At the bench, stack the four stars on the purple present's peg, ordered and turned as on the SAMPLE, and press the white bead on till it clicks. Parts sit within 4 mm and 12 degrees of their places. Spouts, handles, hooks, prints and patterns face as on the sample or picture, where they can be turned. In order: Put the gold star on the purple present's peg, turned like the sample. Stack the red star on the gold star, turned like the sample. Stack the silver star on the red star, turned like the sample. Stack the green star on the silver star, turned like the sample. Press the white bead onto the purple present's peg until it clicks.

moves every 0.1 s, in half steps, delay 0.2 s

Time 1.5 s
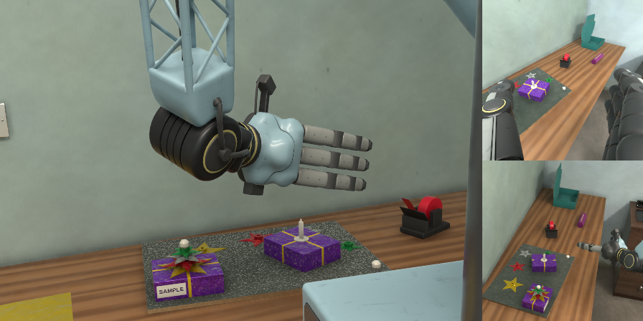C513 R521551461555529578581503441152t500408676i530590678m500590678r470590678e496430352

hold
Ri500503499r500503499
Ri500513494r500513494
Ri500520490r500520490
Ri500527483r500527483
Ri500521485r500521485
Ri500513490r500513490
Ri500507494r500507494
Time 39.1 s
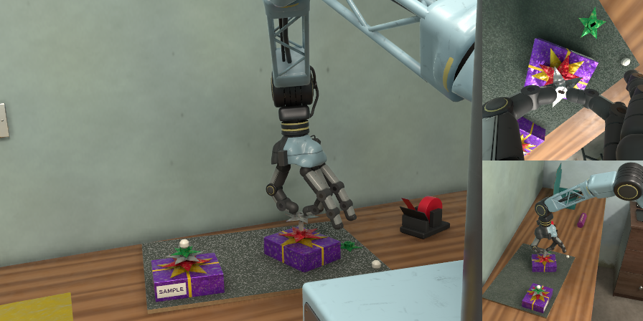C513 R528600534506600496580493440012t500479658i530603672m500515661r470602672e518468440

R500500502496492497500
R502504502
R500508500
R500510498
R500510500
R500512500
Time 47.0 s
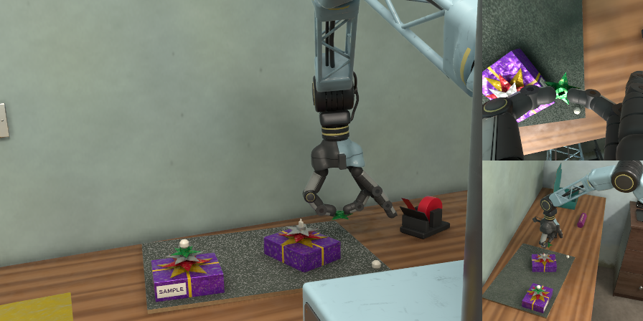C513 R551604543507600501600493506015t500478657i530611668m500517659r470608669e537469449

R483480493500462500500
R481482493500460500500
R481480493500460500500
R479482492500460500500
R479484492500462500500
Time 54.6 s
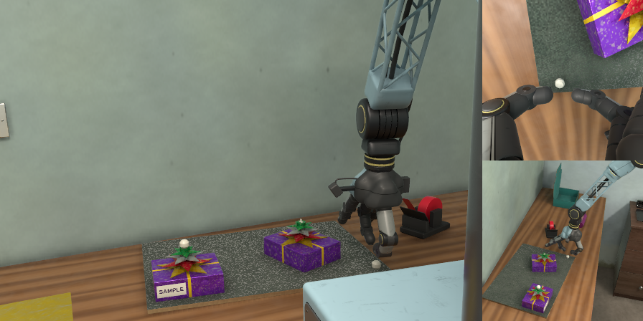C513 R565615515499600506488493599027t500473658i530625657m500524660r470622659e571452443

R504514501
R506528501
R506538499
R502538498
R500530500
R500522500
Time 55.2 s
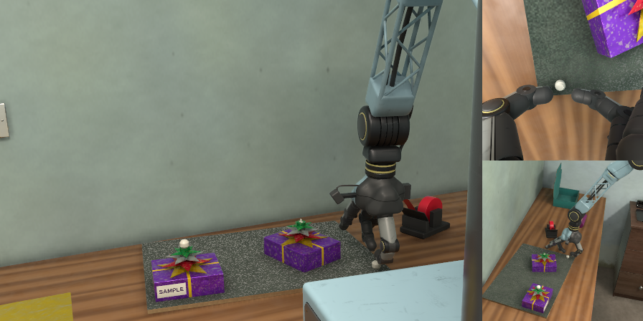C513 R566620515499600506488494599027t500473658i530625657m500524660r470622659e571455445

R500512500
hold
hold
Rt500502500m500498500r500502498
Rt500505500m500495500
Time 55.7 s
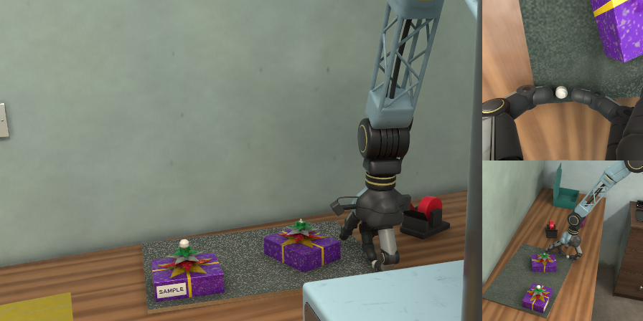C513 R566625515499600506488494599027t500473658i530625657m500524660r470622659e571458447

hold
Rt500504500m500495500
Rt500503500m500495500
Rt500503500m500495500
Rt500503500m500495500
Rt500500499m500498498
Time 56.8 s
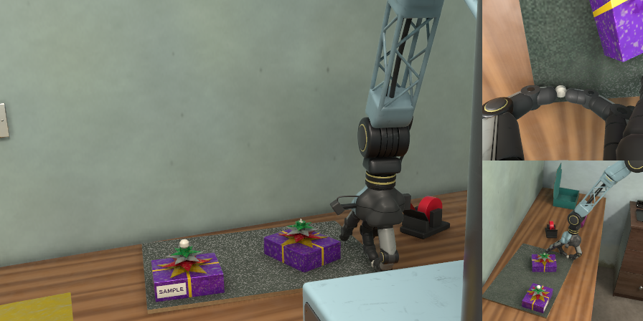C513 R566624515499600506488494599011t500479657i530621660m500514659r470619662e571458447

R484464507i500494504m500494497r500499500
R469454513t500505498i500495503m500493497r500498501
R451444524i500496503m500492496r500495504
R435442533t500506498i500495503m500491496r500492505
R422442541t500506497i500495503m500490495r500493505
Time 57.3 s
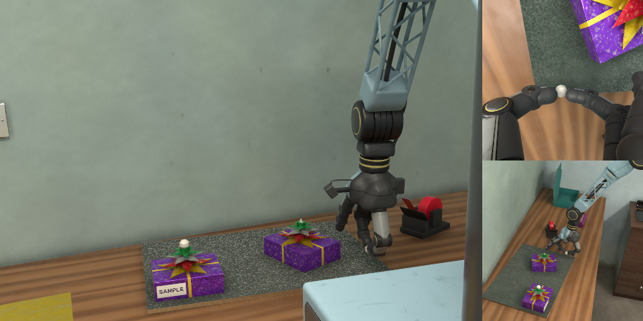C513 R562614517499600507488493599011t500480658i530611667m500514660r470616664e570453444

R415446542t500507497i500495503m500489495r500495503
R413452544i500496503m500488494r500494504
R413458544t500508496i500495503m500487493
R420468541i500495502m500486492r500495503
R431480535t500509495m500485492r500496502
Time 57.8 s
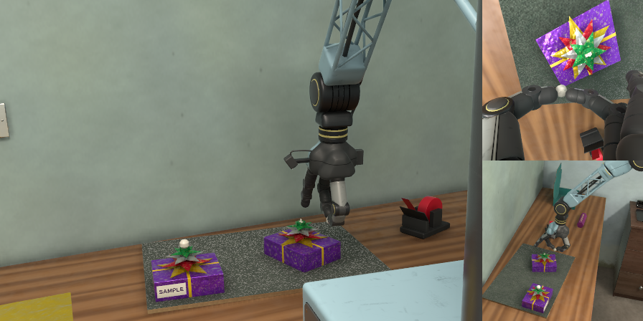C513 R542601528499600507488493599010t500480658i530605672m500514661r470606671e559451441

R451496524t500510495i500496502m500485491r500496502
R471508515i500496502r500496502
R486510508i500496502m500484491r500495502
hold
R500500500i500498501r500496502
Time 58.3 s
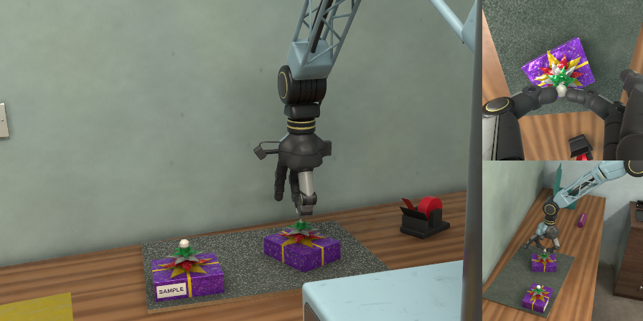C513 R528598534499600506488494599010t500481658i530598674m500514661r470601674e550455443

hold
hold
R502506500502500502500
R506510501
R506512499500500502500
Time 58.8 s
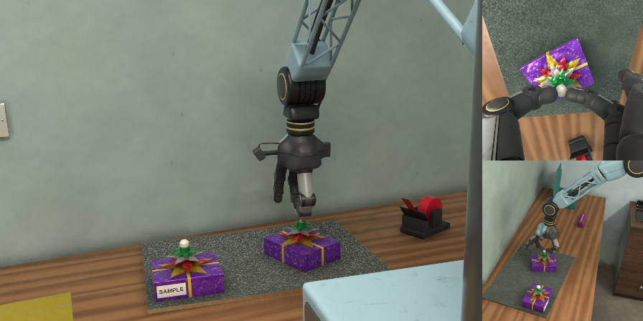C513 R528599535499600507488493599010t500481658i530595676m500514661r470595676e550456443

R502510498
R500508498
R500508500
R500508500
R500508500
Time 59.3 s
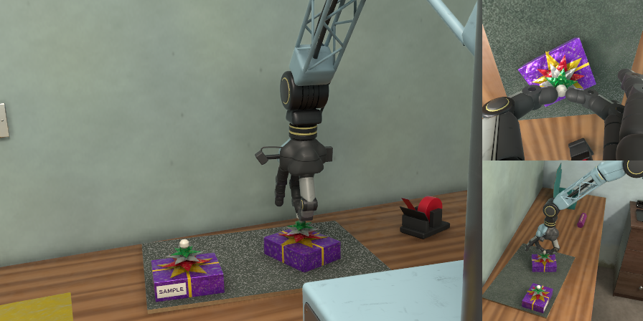C513 R529601535498600507488493599010t500481658i530595676m500514661r470595676e551457444

hold
hold
hold
R500508498
R500514498
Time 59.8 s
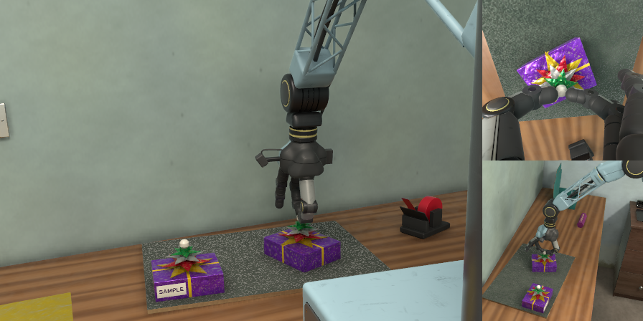C513 R529603535498600507488493599010t500481658i530595676m500514661r470595676e551458445

R500516500
R500520500
R500524500
R500526500
hold
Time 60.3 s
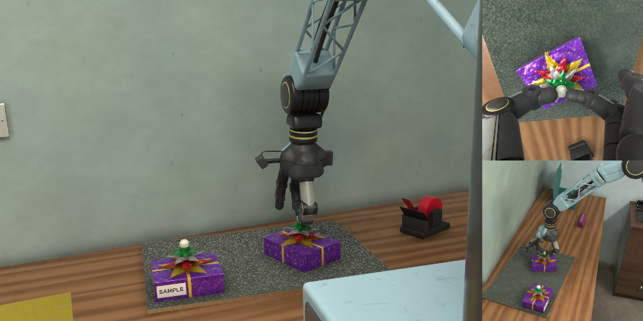C513 R529604535498600507488492599011t500481658i530595676m500515659r470595676e551458445

hold
R500516498
R500506498
R500500498
R500496498
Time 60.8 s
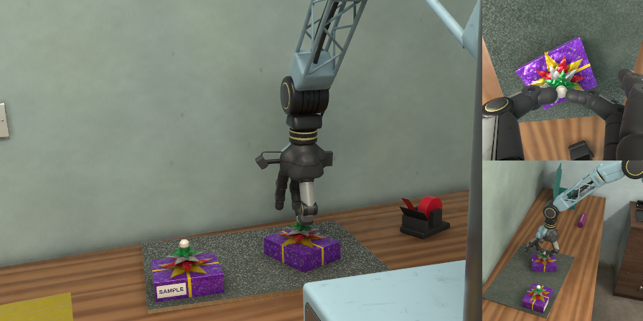C513 R529604535498600507488493599011t500480657i530595676m500515659r470595676e551458445

R500494500
R500492500
hold
R500494500
hold
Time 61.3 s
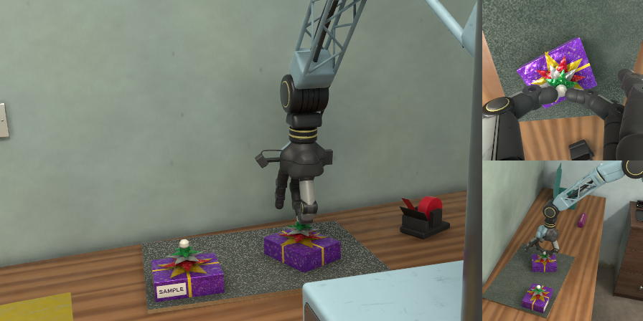C513 R529603535498600507488493599010t500481658i530595676m500514661r470595676e551458445

hold
R500496500
R500498500t500507496i500499500m500488493
Rt500503499i500499500m500496498
Rt500499500i500501500m500501500
Ri500501500
Rt500499500m500502500
Rt500498500m500502500
Rt500497500i500505497m500504500r500505497
Rt500494499i500516491m500507499r500517491
Rt500492499i500520488m500509499r500519489
Ri500519488m500509499r500517489
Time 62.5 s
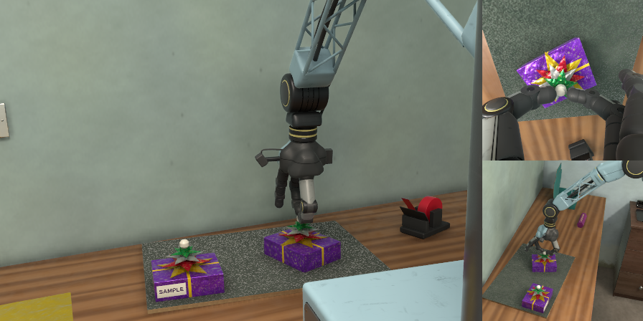C513 R529603535498600507488493599016t500478659i530598674m500517661r470598675e551458445

Ri500512491r500512491
Rt500499500i500508493m500503500r500510492
Ri500505496
Rr500503497
R500498500i500501499r500502498
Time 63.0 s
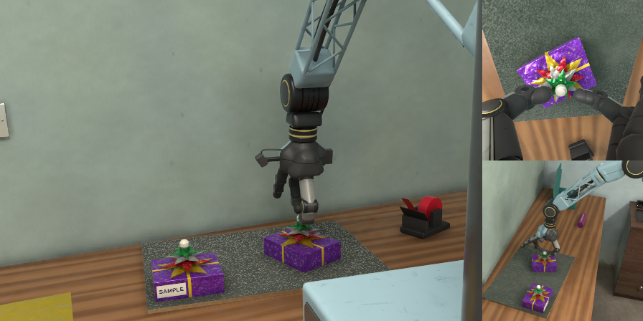C513 R529603535498600507488493599032t500471658i530622659m500527660r470622659e551458445

R500486500
R500470498i500501499r500504497
R501446492504500501500i500504496
R504428487508500501500r500502498
R506412475518500503500
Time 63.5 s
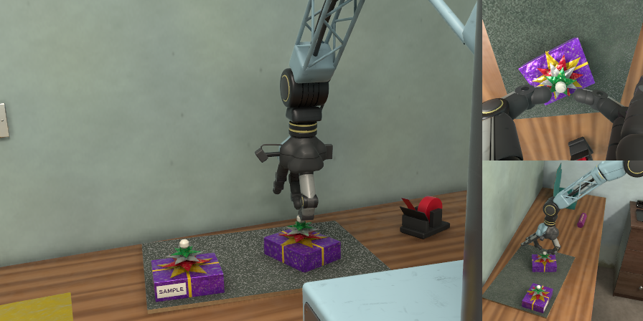C513 R529599535498600507488493599032t500471658i530622660m500527660r470624658e551456444

R509408461523500506500i500504496
R512412445525500506500
R516422434525500506500
R517438426524500504500
R517452424522500504500
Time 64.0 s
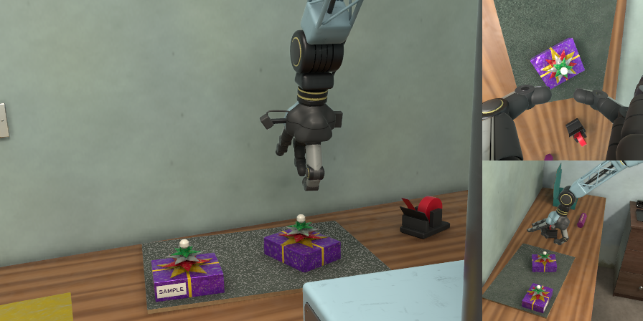C513 R531578526494597524489475596032t500471658i530622660m500527660r470625656e555437427

R513466435518500503500
R511480451512500502500
R507490473
R504498489
R500500498500500500500
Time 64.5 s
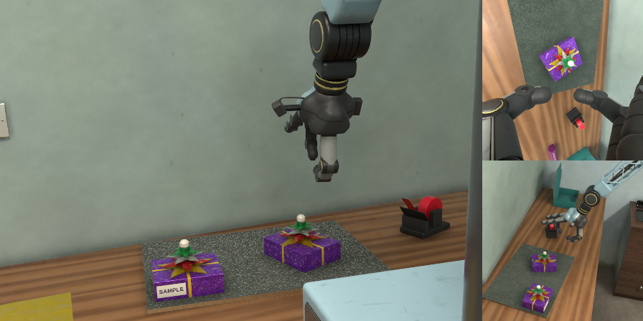C513 R534568510491591540490459591032t500471658i530622660m500527660r470625656e559421406

R500502500
hold
hold
hold
hold
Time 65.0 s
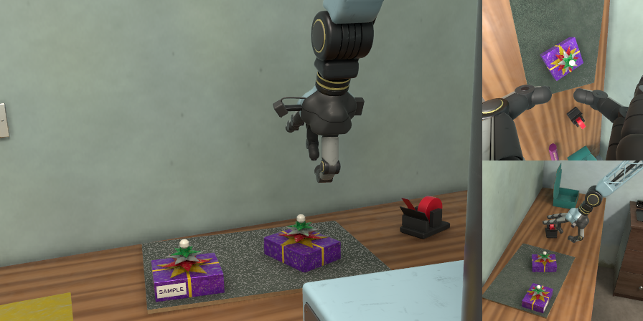C513 R534568510491591540490459591032t500471658i530622660m500527660r470625656e559420404

hold
hold
hold
hold
hold
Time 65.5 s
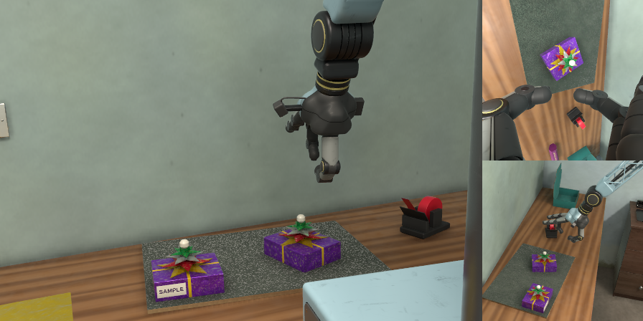C513 R534568510491591540490459591032t500471658i530622660m500527660r470625656e559420404

hold
hold
hold
hold
hold
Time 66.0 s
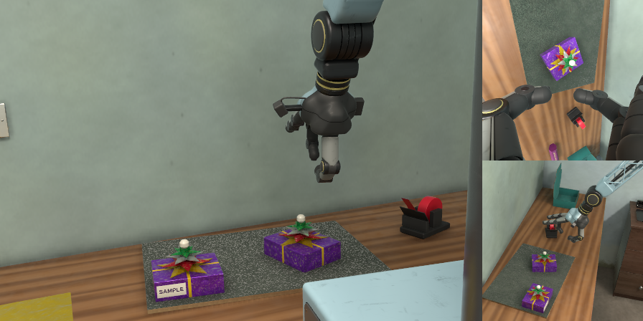C513 R534568510491591540490459591032t500471658i530622660m500527660r470625656e559420404

done
